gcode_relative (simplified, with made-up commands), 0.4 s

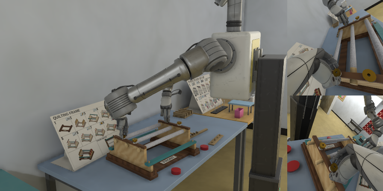R 514 -301 179, 1 0 -100, -27 96 0, 31, tips 15 27 134, 26 74 135, 7 74 135, -11 43 71. L 619 66 181, -1 2 -100, -31 95 2, 31, tips 15 -28 134, 26 -75 136, 7 -74 135, -11 -44 71. Base. Camera -212 1291 739, 48 -85 -22, -87 -49 -3

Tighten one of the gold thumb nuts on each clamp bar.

T1 G91 G1 X-0.1 Y1.4 Z0.6 A0.1 B-0.2 C41.6 S30.8
T2 G91 G1 X0.0 Y0.8 Z0.2 A-0.1 B0.0 C45.9 S30.3
